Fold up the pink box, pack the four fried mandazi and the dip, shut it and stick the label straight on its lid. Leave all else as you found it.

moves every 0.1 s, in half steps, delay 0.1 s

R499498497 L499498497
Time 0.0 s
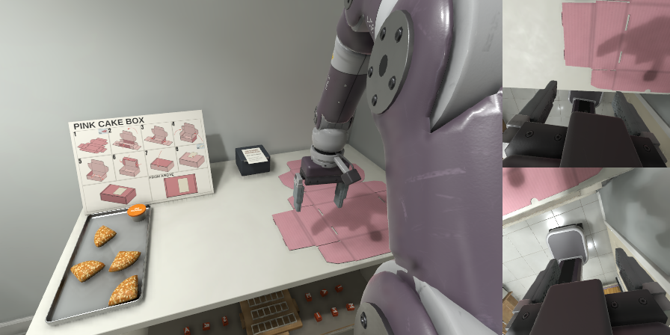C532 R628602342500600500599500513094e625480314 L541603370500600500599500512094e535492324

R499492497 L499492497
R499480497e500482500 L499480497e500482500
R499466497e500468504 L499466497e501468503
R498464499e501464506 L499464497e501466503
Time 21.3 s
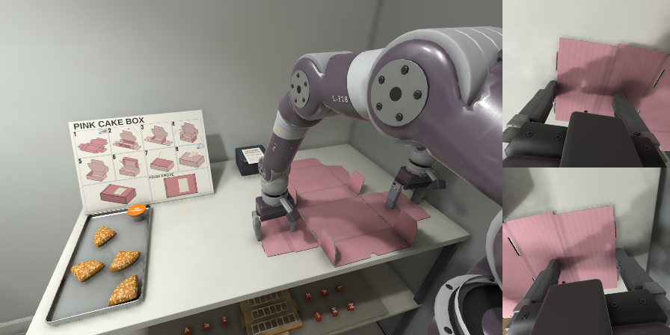C532 R625637413494600499596506527094e635525372 L517638381505600502596494527094e527522344

R487472491 L514470500
R481460488 L521458501
R471450486 L531450503
R470452488 L533454504
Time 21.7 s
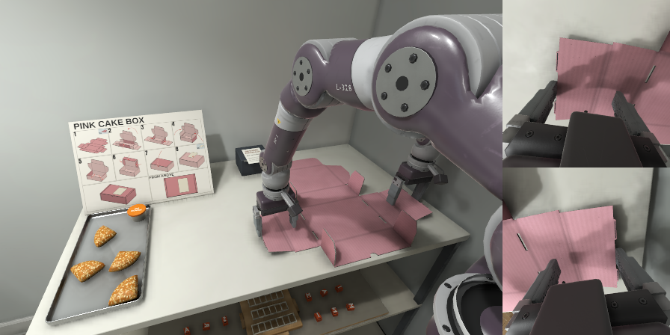C532 R624632412495600499596505527094e634519371 L518633382505600502596494527094e528517343

R498478496 L506478499
R532504506 L472502492
R543520511 L458520488
R535528508 L464530486
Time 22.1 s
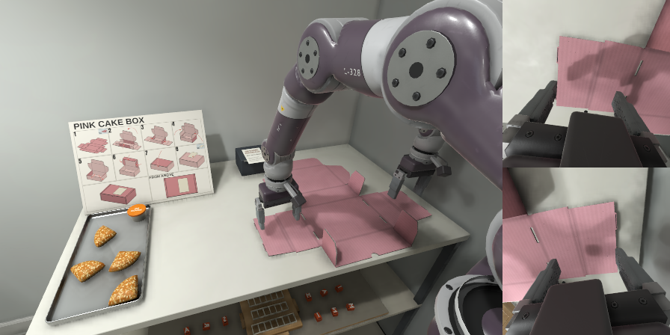C532 R625626412493600498596507527094e635515370 L518628381507600502596493527094e528513342

R521520504 L479520492
hold
hold
hold
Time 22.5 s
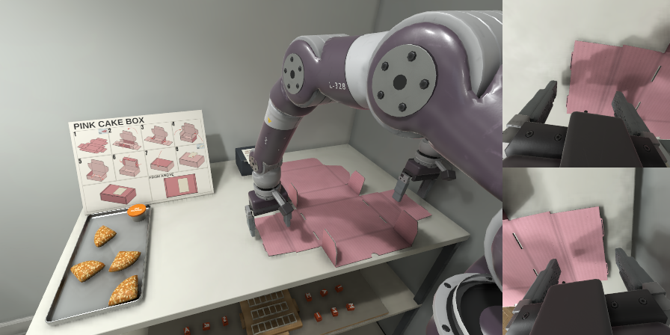C532 R630631414492600498596508527094e639519371 L513632380508600502596492527094e524517342

hold
hold
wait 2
R500496496
hold
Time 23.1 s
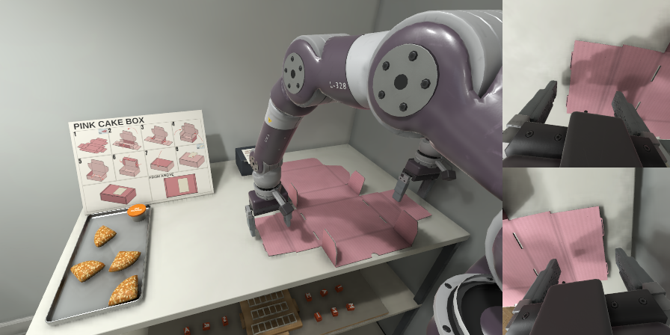C532 R630631413492600498596508527094e639519371 L513632380508600502596492527094e524517342

hold
hold
R497516501 L506514499
R494532501 L512530500
R491534499 L515532502500498500500
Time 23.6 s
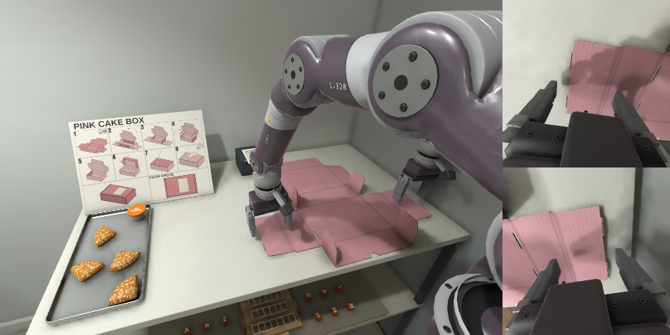C532 R629632413492600498596508527094e638520372 L513633380508600502596492527094e524518342

R486524496 L517524504
R481510493 L519512503
R480500490 L521502504
R485496493 L517496504
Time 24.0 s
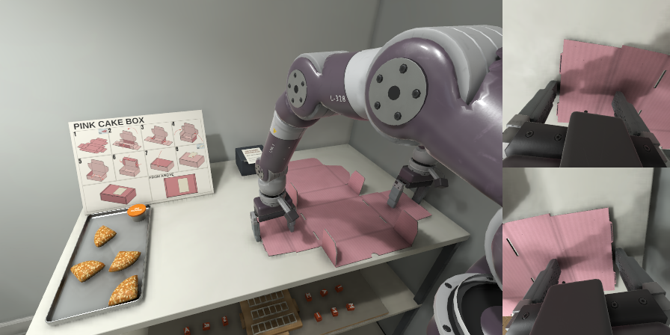C532 R627637413493600498596507527094e636525372 L517638381507600502596493528094e527522343

R492488497 L512488500
R489476495 L515476502
R484466492 L518466502
R476460489 L525458502
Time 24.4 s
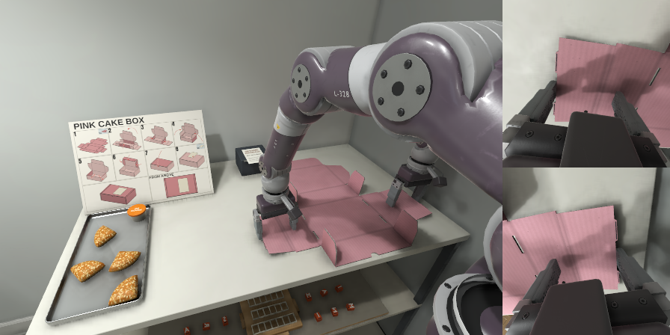C532 R625635413494600499596506527094e635522371 L518636381506600502596494528094e528520344

R474462488 L528462504
R480478490 L522478502
hold
hold
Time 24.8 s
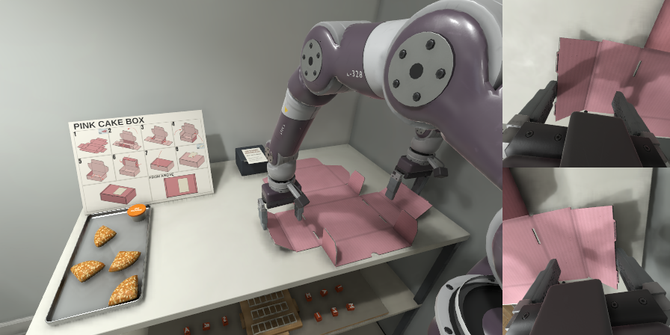C532 R622627412494600499596506527094e633515370 L521628382506600502596494528094e531513343

hold
R479490492 L524490503
R464480486 L541480507
R459484486 L544486509
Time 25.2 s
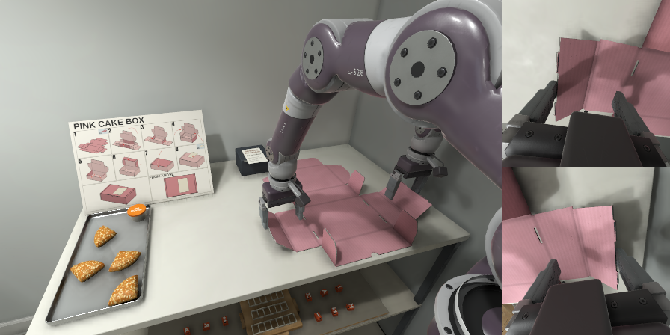C532 R620626411494600498596506527094e632514369 L523627383506600502596494528094e532512343

R462494485 L541494510
R465504487 L536504506
R470512491499500502466 L529512507501500498466
R495520497501500498500 L504522500499500502500
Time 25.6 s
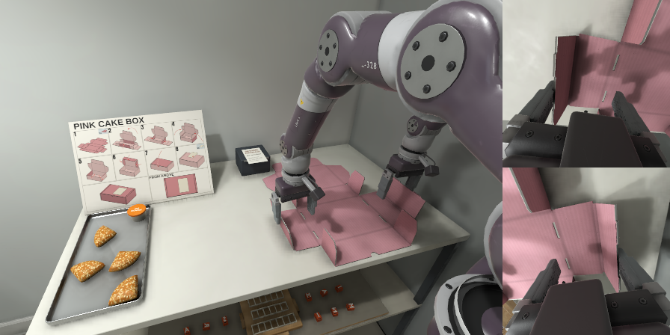C532 R612625409493600498596507527094e627513368 L531626385507600502596493528094e537511344

R521526504502498497460 L479528492498500503460
R533526507500500496466 L467524488500500504466
R537518509502500494460 L464516489498500506460
R535510508504500493500 L467510488498500506500
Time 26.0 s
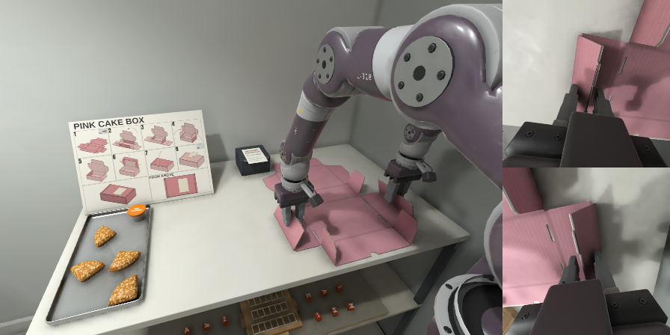C532 R615630410496600498596504528026e628517369 L529631384504600501596496527026e536515345

R526508504503500495500 L477508492500500504500
R513510501 L487510494
R506506499 L495506497500500500500
R498486496 L504486498
